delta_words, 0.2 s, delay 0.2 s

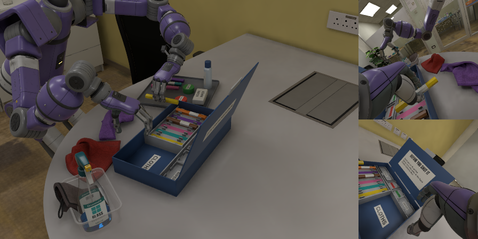R -168 634 899, 8 100 -1, 99 -8 -6, 72, tips 15 3 124, 21 90 126, 4 91 125, -13 91 121. L -108 715 1216, -17 97 -18, 49 24 84, 12, tips 15 -33 124, 21 -60 126, 4 -59 125, -12 -57 122. Base. Camera 847, -2 56 83, 100 4 0

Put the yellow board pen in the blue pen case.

R right 0 tipaway 0 close 1t500500500i500500500m500500500r500500500 L right 11 up 8 near 79 tipnear 4 cw 2 tipleft 2 close 12t499485495i499509497m500503499r500502499 B500500500
